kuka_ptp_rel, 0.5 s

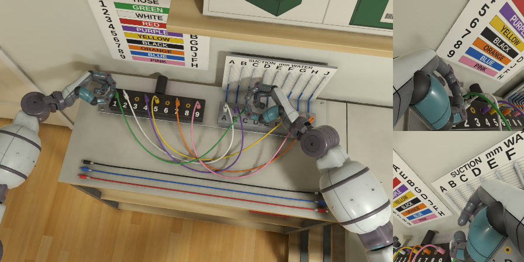R joints 107 44 -71 83 111 -26 39, 938 -78 145, -1 92 -39, 100 1 0, 3, tips 24 42 133, 27 76 135, 9 54 93. L joints 99 53 -65 62 144 -46 -2, 942 356 68, 1 -93 -37, -100 -2 0, 0, tips 27 -50 133, 30 -64 135, 9 -54 85. Torso joints 293. Base. Camera 478 -9 1094, 34 6 -94, 16 -99 -1

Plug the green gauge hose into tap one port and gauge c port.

R: PTP_REL {A1 0.11, A2 0.00, A3 -0.02, A4 0.00, A5 -0.03, A6 -0.04, A7 0.09}
L: PTP_REL {A1 -0.71, A2 -0.46, A3 1.65, A4 -0.04, A5 -1.64, A6 -0.24, A7 0.86}
L: SET_thumb({thumb_x 0.3, thumb_y -3.5, thumb_z -3.0})
L: SET_index({index_x 0.8, index_y 3.0, index_z -3.2})
L: SET_middle({middle_x 0.0, middle_y -1.0, middle_z -2.3})
SET_torso({t1 -1.0})
